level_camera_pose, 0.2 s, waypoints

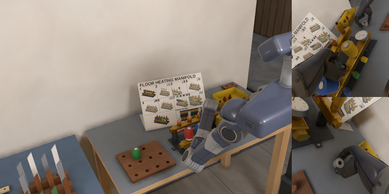R 535 1129 1606, 1 100 0, -84 1 55, 28, tips 15 25 124, 23 69 125, 6 68 126, -10 40 64, -21 39 58. L 290 1040 1400, 0 100 0, -6 0 -100, 12, tips 16 -27 124, 15 -66 125, 6 -44 67, -10 -42 59, -22 -41 54. Base. Camera 1129, -3 51 86, 100 7 0
R634782651501600500416501555028t500500500i500500500m500500500r500500500l500500500 L572760600500600500494500400012t500500500i500500500m500500500r500500500l500500500 B500500500

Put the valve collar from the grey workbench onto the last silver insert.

R634782651501600500416501555013t501517495i499493498m500492496r500500497l501501497 L573760600500600500494500400014t500501500i500499500m500500505r500502505l500500503
